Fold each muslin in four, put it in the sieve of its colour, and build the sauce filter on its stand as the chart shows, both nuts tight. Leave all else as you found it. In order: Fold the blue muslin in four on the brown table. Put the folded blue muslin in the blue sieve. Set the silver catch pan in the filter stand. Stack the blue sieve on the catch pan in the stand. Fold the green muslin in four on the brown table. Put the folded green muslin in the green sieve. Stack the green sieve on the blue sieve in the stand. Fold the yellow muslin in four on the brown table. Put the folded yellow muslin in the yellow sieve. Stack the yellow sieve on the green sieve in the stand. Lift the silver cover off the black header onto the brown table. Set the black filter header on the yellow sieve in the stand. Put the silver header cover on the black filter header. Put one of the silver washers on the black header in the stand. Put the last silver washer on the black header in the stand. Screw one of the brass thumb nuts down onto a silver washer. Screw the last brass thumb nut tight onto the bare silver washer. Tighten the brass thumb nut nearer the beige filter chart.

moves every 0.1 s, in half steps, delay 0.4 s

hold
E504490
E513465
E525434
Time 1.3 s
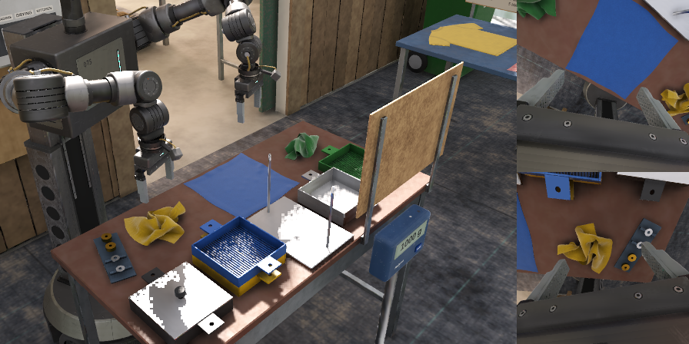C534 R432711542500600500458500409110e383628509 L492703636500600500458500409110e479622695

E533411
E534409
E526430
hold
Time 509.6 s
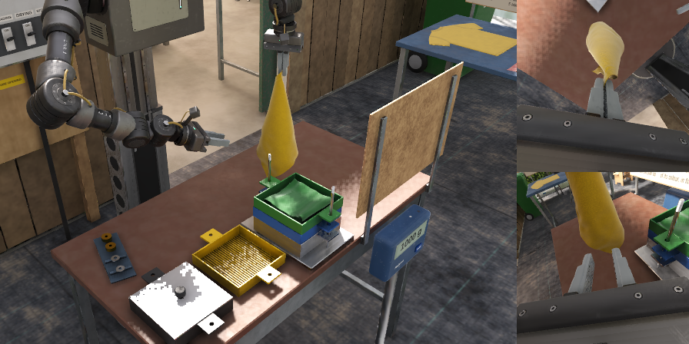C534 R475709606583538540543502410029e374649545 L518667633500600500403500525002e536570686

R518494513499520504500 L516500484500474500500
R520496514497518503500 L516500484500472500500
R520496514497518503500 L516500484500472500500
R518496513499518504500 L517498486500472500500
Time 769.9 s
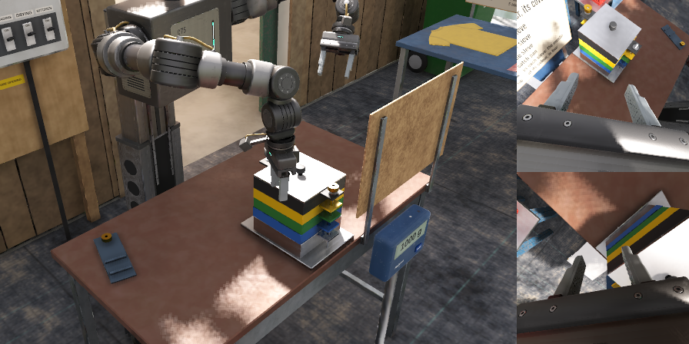C534 R510701525500600500475501597053e455611515 L555665626478571433405500532071e563619735

R412520493500524500500
R412522496501524502496
R410524497501526502500
R413526497500526500495e428516480
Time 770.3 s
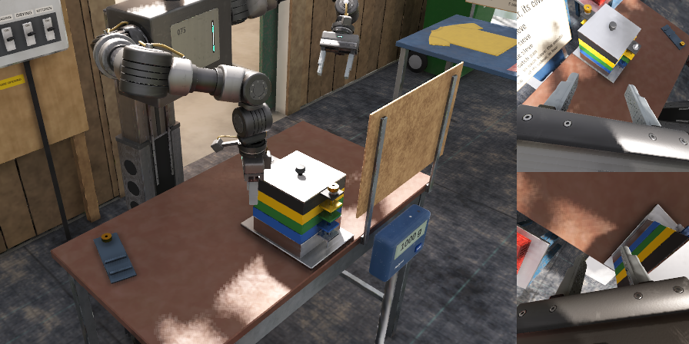C534 R493703523500600500492500600053e441612507 L555665626478571433405500532071e563619735

R413528497500526500500
R414528499500524500500
R411530501501524502500
R413532504501524502500
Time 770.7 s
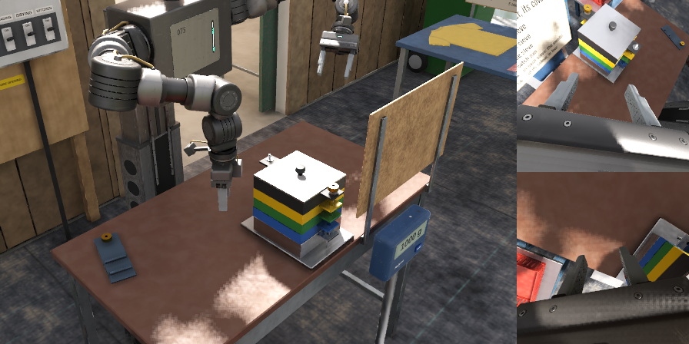C534 R476707522500600500510500600048e425616501 L555665626478571433405500532071e563619735

R416532505500524500500
R419530505500524500497
R417530506500524500500
R417532507500524500496
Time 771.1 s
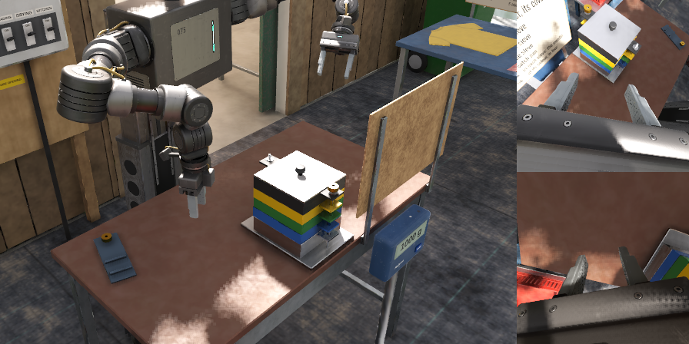C534 R458713522500600500526500597048e410620497 L555665626478571433405500532071e563619735

R417534507500522500500e419526510
R416536505501520502500e417526514
R416536505501520502500e410528518
R414538506500520500500
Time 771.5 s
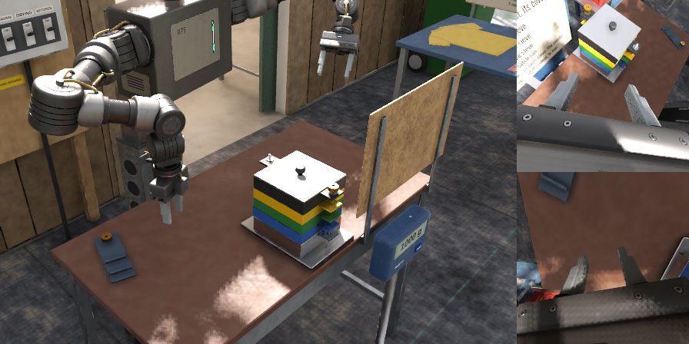C534 R442719523500600500542500591044e395626497 L555665626478571433405500532071e563619735

R415540510498520501500
R417542514498520501500
R422542518500522500500
R424544521500522500497
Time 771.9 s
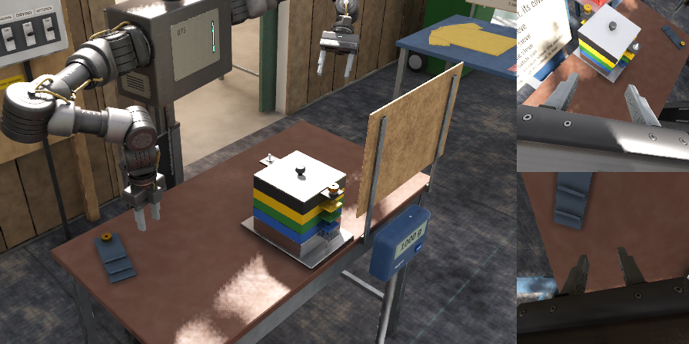C534 R426726524500600501554499584044e378632499 L555665626478571433405500532071e563619735

R432544528500520500500
R437542536500518500497
R444540546500512500500
R450540554500506500500e479502512
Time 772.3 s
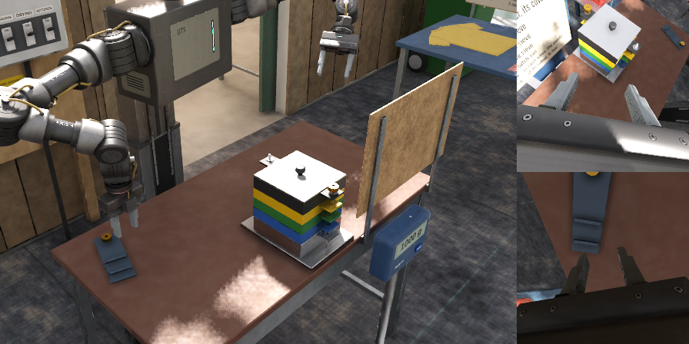C534 R409735527500600500566500575044e361638506 L555665626478571433405500532071e563619735

R456540562e496502501
R460538565
R469532558
R479524544
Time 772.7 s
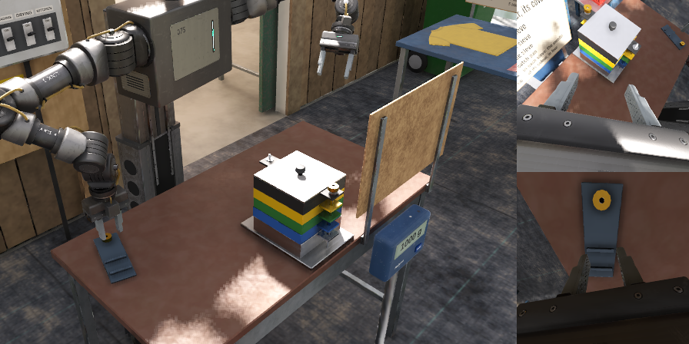C534 R397743534500600500573500568041e350640512 L555665626478571433405500532071e563619735

R489512527
hold
hold
hold
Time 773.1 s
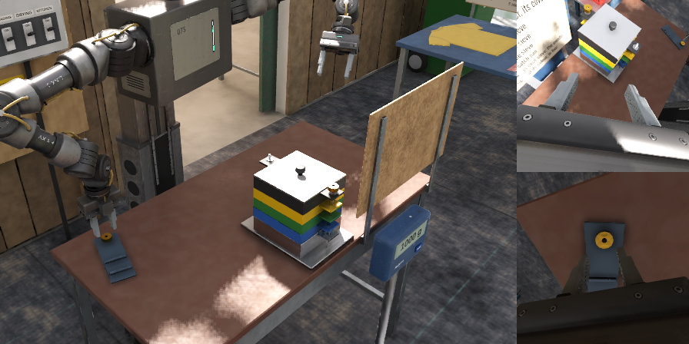C534 R390751546500600500574500568041e351641512 L555665626478571433405500532071e563619735

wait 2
R500506500
R500512500
R500520500
R502524499
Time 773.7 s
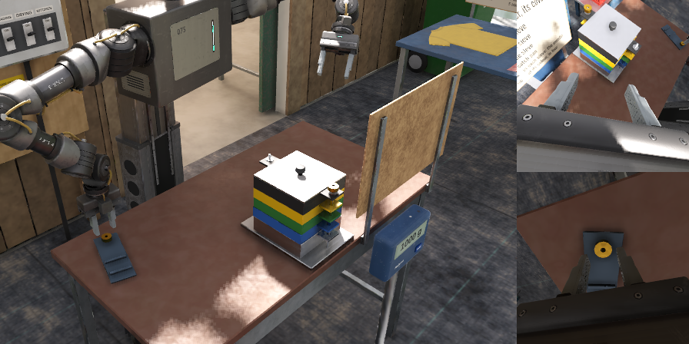C534 R389752548500600500574500568041e352642511 L555665626478571433405500532071e563619735

R500528500
R500528500
R500524500e512518496
R501516502
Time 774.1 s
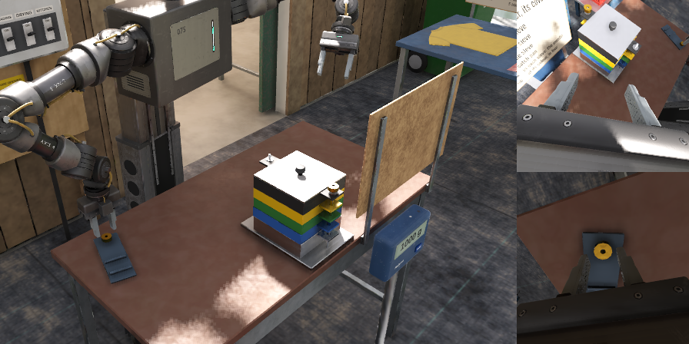C534 R389754548500600500574500568041e353643510 L555665626478571433405500532071e563619735

hold
R500502500
hold
R500500500
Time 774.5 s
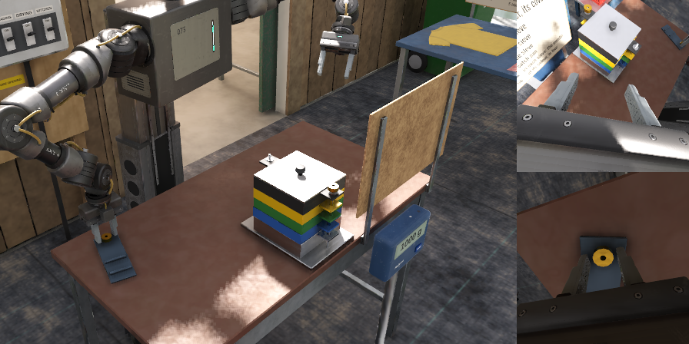C534 R389759548500600500574500568041e357646508 L555665626478571433405500532071e563619735

hold
hold
R500500500500500500493
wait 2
R500500500500500500493
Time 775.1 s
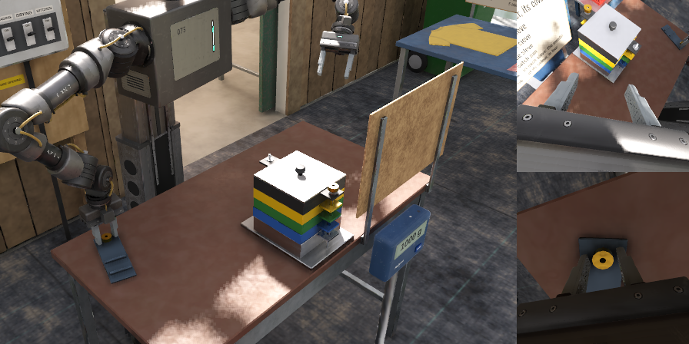C534 R389760548500600500574500568041e358647508 L555665626478571433405500532071e563619735

hold
R500500500500500500493
hold
hold
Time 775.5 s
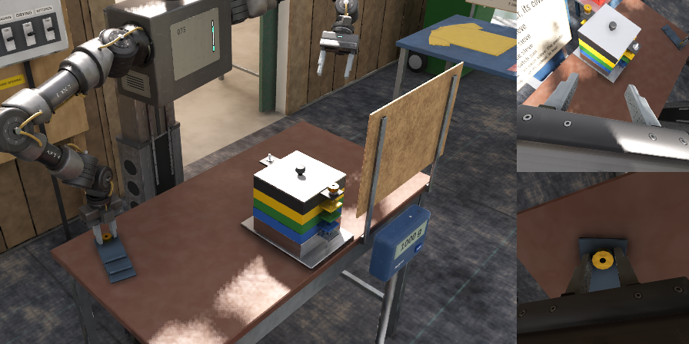C534 R389760548500600500574500568029e358647508 L555665626478571433405500532071e563619735

R500500500500500500504
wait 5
R499482496
R502464489
R509454474497500499500
R518454456
R530460438
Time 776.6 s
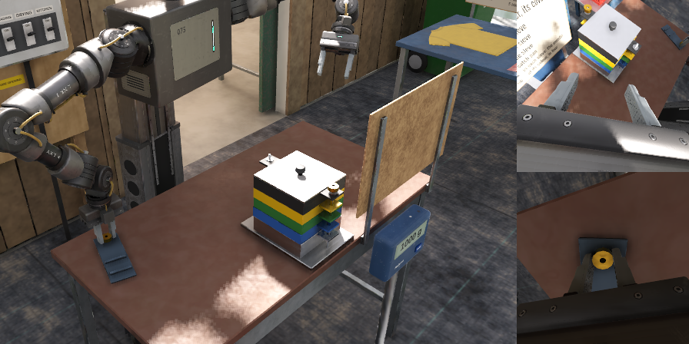C534 R389760548500600500574500568029e358647508 L555665626478571433405500532071e563619735

R541464423
R551470419
R555470421
R558468433500498500500
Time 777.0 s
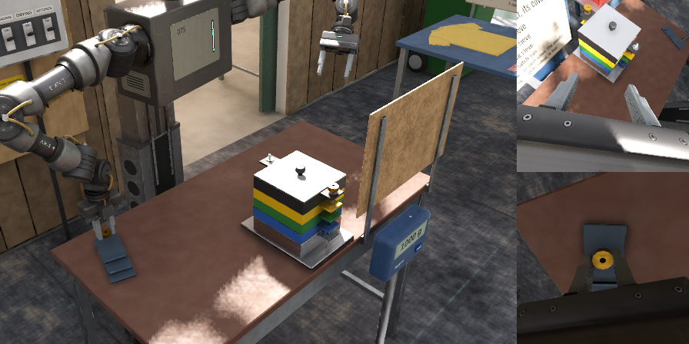C534 R391752544501600499574500568029e352642511 L555665626478571433405500532071e563619735

R559462445
R564458458500498500500
R571454465500498500500
R579454474498496501500
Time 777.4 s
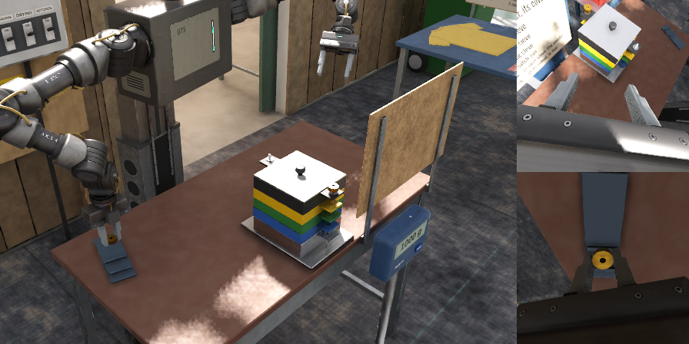C534 R400746528500600500574500568029e353640510 L555665626478571433405500532071e563619735

R584452481
R587452488500496500500
R588450493
R586452501500496500500
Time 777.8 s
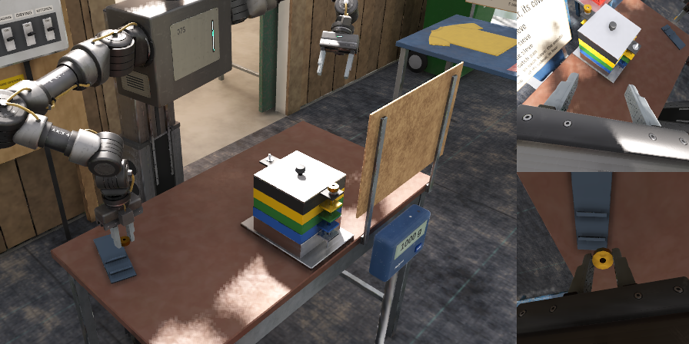C534 R413738519501600500573500569029e360640506 L555665626478571433405500532071e563619735

R582454506e589478477
R577456512e588462483 Le500500500
R570458517500498500500e584450488 Le500502500
R568460524e586446494
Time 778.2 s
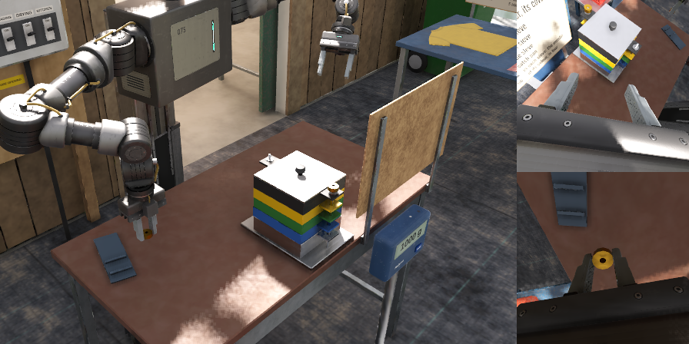C534 R429728516500600500571500570029e375639500 L555665626478571433405500532071e563619735

R567460529e584442498
R568460535e588436504
R571460539e590442511
R574460544e596440519
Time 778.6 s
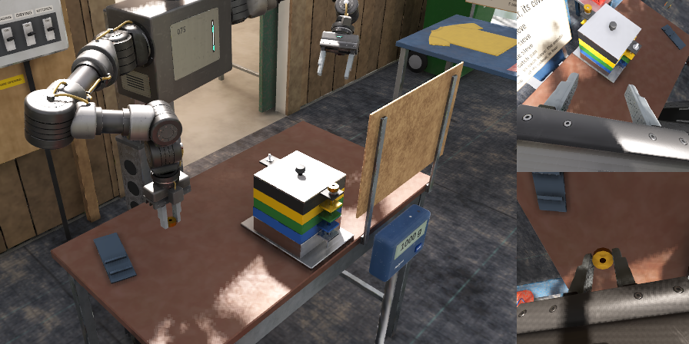C534 R445719518500600499570500571029e392633497 L555665626478571433405500532071e563619735

R576462547e594442523
R574464551e593452528
R574466554e587466530
R570474556e586476533
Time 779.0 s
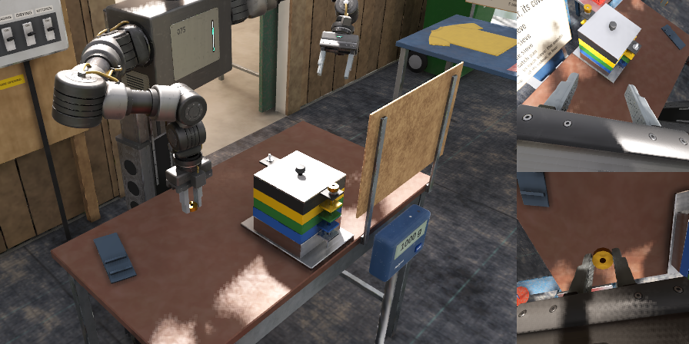C534 R458712524500600499570500572029e410621497 L555665626478571433405500532071e563619735

R570478559
R567486561
R563490563
R557496568
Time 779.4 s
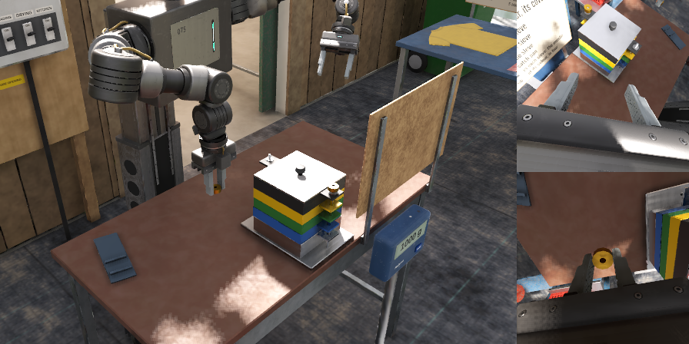C534 R473705534500600499570501572029e428611502 L555665626478571433405500532071e563619735

R550498572
R546498577e574494551
R543496580e570490556
R543498582
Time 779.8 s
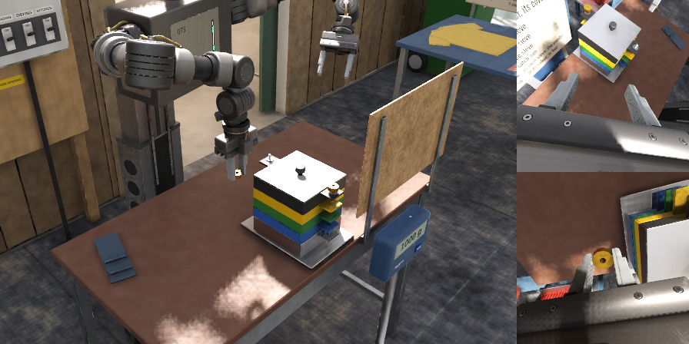C534 R487701546500600499570500572029e445608510 L555665626478571433405500532071e563619735

R543498582
R544502581
R546504577
R534512557
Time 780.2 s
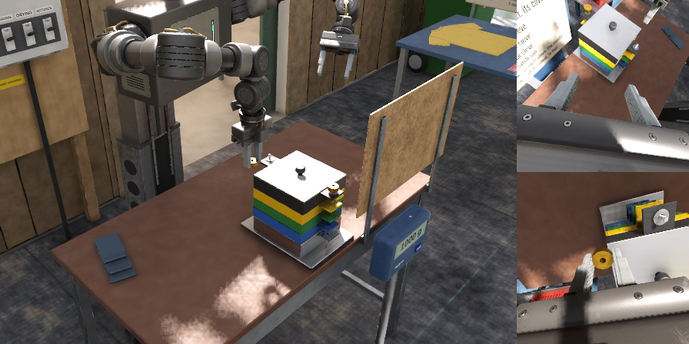C534 R496701561500600499570500572029e459607519 L555665626478571433405500532071e563619735

R521514530 L500500500
R507510510
R501504502
hold
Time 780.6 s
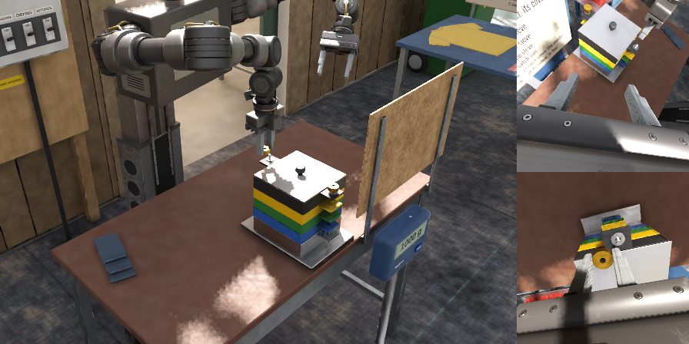C534 R505701577500600499570501572029e472608532 L555665626478571433405500532071e563619735

hold
hold
hold
hold
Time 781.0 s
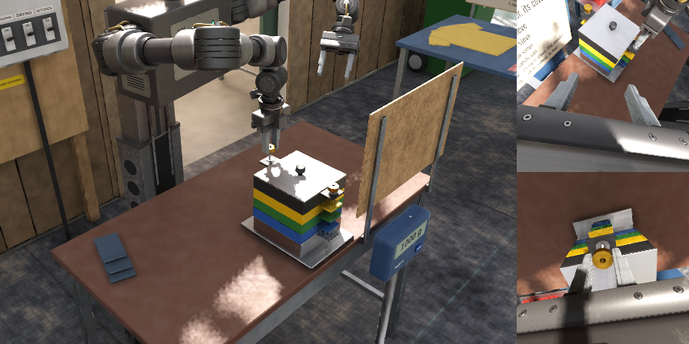C534 R508703581500600499570500572029e476610535 L555665626478571433405500532071e563619735

R499502498
R499504498
R500506500
R500504500
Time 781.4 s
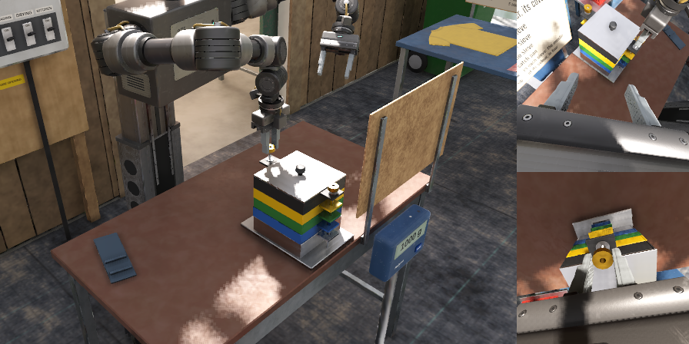C534 R508703581500600499570500572029e476610535 L555665626478571433405500532071e563619735

R500504500
R500504500
R500506500
R500506500
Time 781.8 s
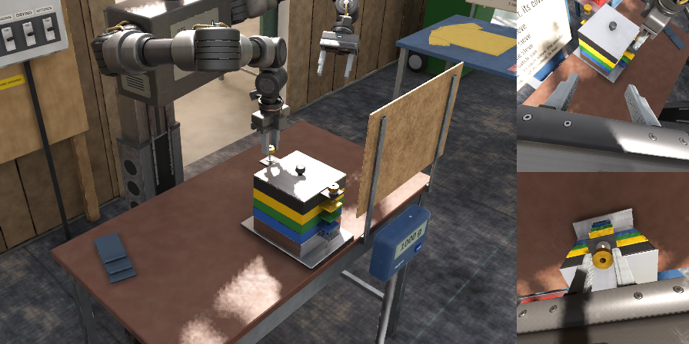C534 R508704581500600500570500572029e476611535 L555665626478571433405500532071e563619735

hold
R500504500
R500504500
R500500500
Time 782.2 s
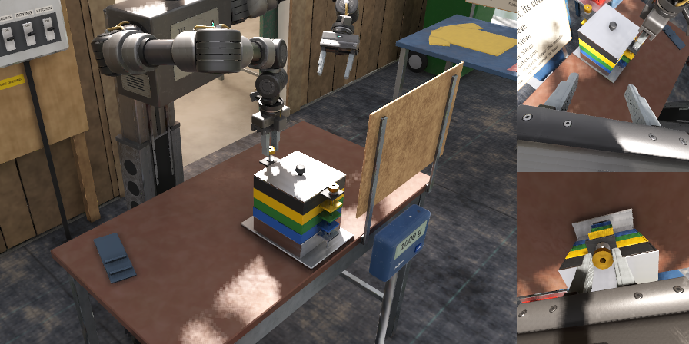C534 R508705581500600500570500572029e476612535 L555665626478571433405500532071e563619735

hold
hold
hold
hold
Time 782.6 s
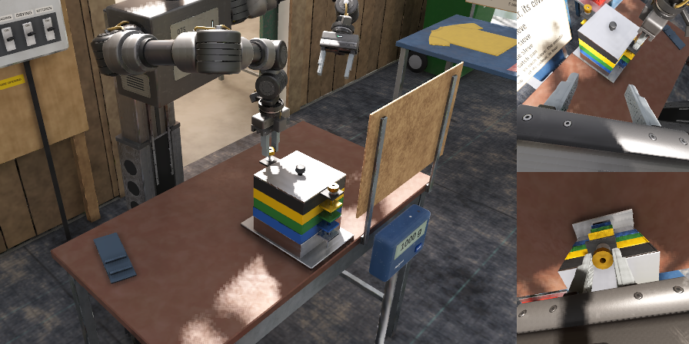C534 R508706581500600499570500572029e476612535 L555665626478571433405500532071e563619735

hold
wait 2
R500500500503500501500
R500502500
hold
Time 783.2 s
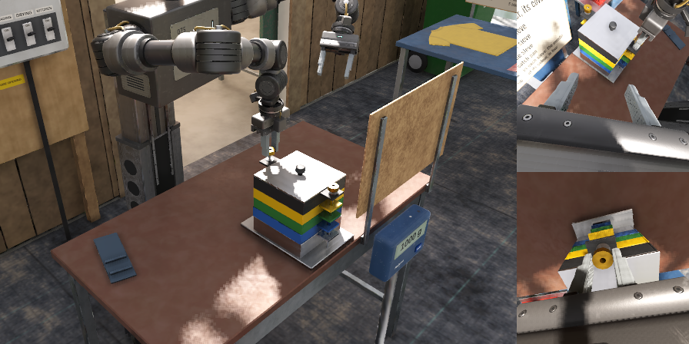C534 R508706581500600500570500572029e476612535 L555665626478571433405500532071e563619735

R500504500
hold
R500500500
hold
hold
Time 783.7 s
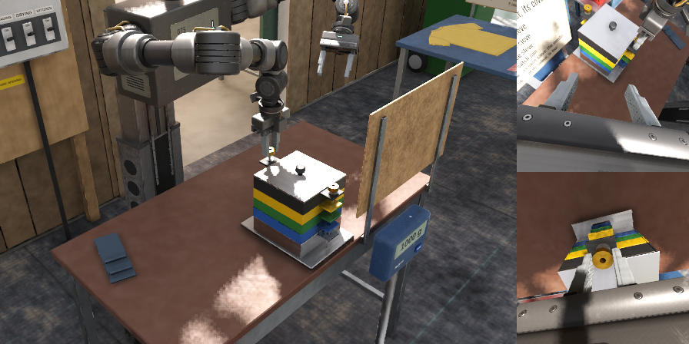C534 R508706581500600501570500572029e476612535 L555665626478571433405500532071e563619735

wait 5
R500502500
hold
hold
hold
R500502500
hold
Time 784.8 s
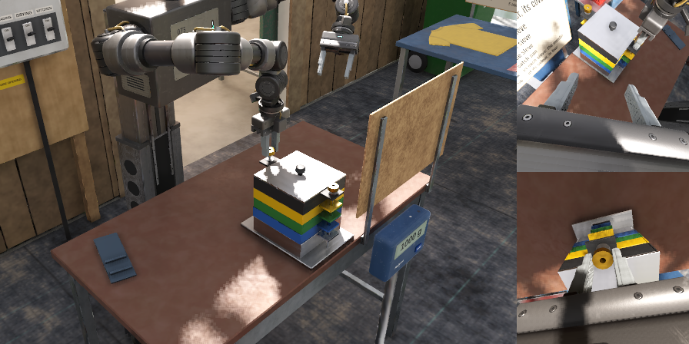C534 R508706581500600501570500572029e476612535 L555665626478571433405500532071e563619735

R500502500
R500502500
R500504500
hold
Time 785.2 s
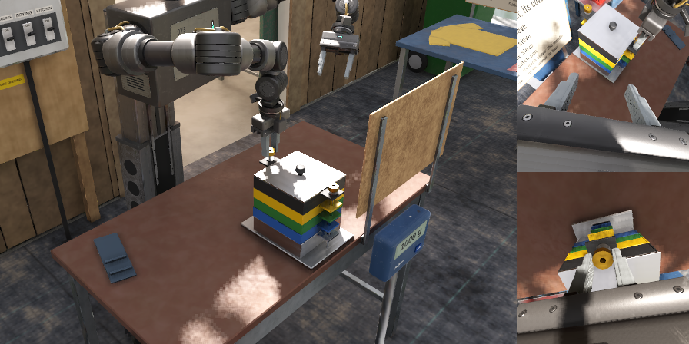C534 R508706581500600501570500572029e476613535 L555665626478571433405500532071e563619735

R500502500
R500502500
R500504500
hold
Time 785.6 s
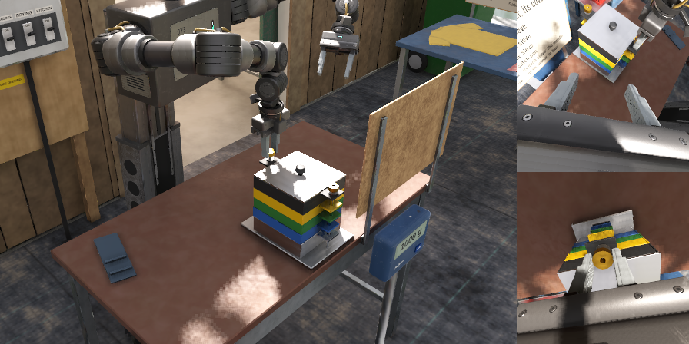C534 R508707581500600501570500572029e476613535 L555665626478571433405500532071e563619735

R500502500
R500502500
R500504500
hold
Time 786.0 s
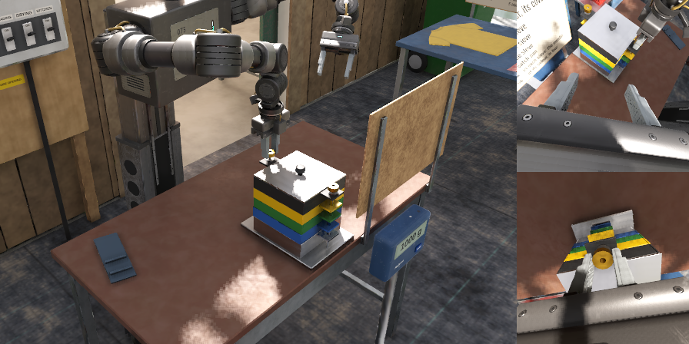C534 R508707581500600501570500572029e476614535 L555665626478571433405500532071e563619735

R500502500
R500502500
hold
R500502500
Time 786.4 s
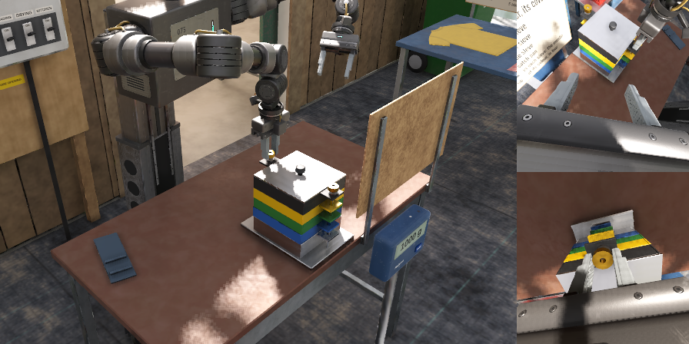C534 R508708581500600501570500572029e476614535 L555665626478571433405500532071e563619735

R500504500
hold
hold
hold
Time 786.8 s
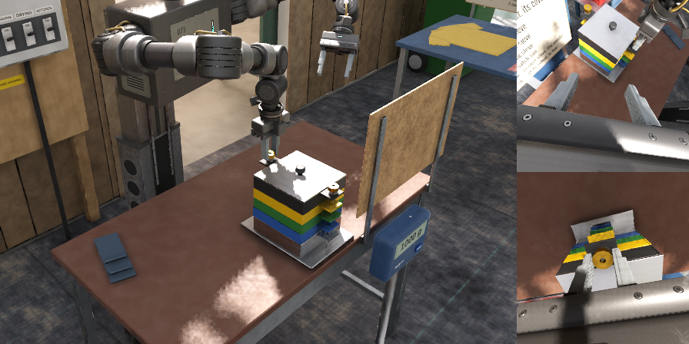C534 R508709581500600501570500572029e477614534 L555665626478571433405500532071e563619735

hold
R503504501
hold
R502502499
R501502497
R499502498
R500502500
R498502501
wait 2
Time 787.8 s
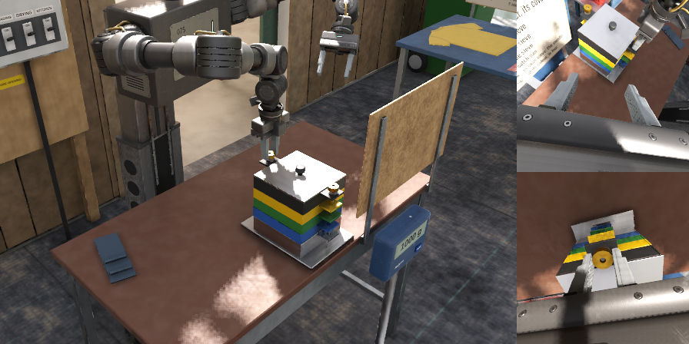C534 R508709581500600501570500572029e477615534 L555665626478571433405500532071e563619735

R499502503
R501502504
R502502503
hold
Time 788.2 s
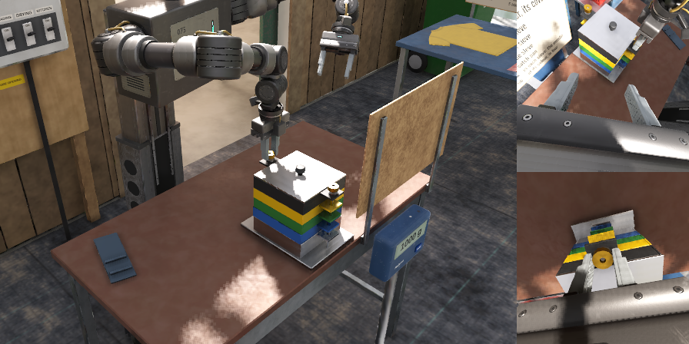C534 R508709581500600501570500572029e477615535 L555665626478571433405500532071e563619735

R504502502
hold
R504502499
hold
R503502498
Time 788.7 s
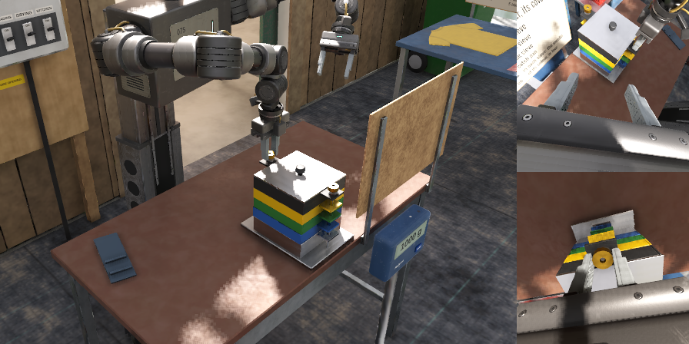C534 R508709581500600501570500572029e477615535 L555665626478571433405500532071e563619735

hold
R501502497
hold
R499504498500502500500
hold
R499502496
R497502495
R495502496
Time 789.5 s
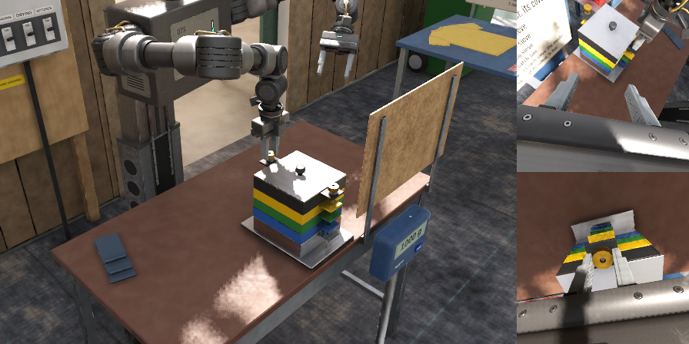C534 R508709581500600501570500572029e477615534 L555665626478571433405500532071e563619735

R493502497
R492504498
R491502497
R497498499
hold
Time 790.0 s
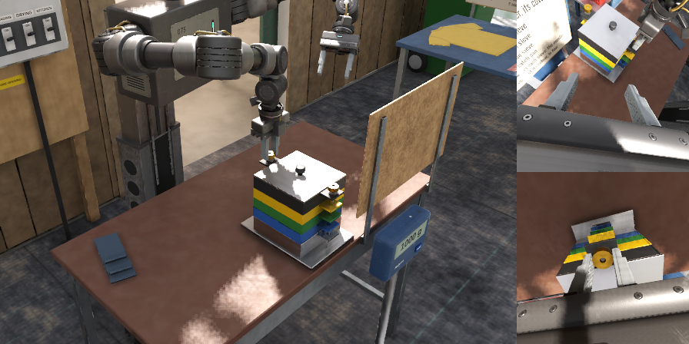C534 R508709581500600501570500571029e476615534 L555665626478571433405500532071e563619735

hold
hold
hold
hold
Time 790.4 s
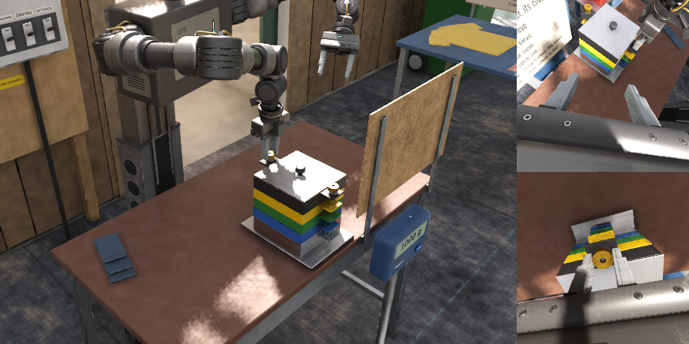C534 R508709581500600501570500571029e476615534 L555665626478571433405500532071e563619735

hold
hold
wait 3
R497498499500502500500
R497498499500514500500
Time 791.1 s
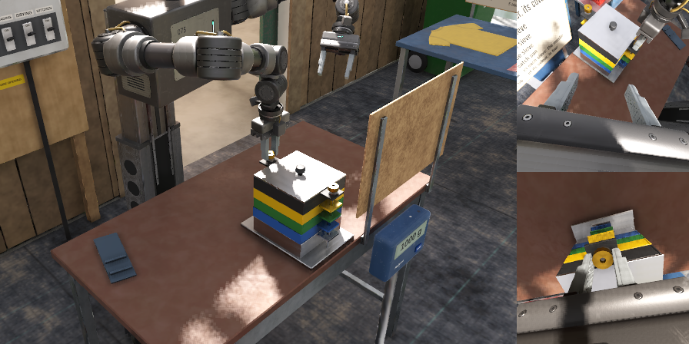C534 R508709581500600501570499571029e476615534 L555665626478571433405500532071e563619735

R497498499500526500500
R497498499500534500500
R497498499500534500500
R497498499500534500500
R497498499500534500500
R497498499500534500500
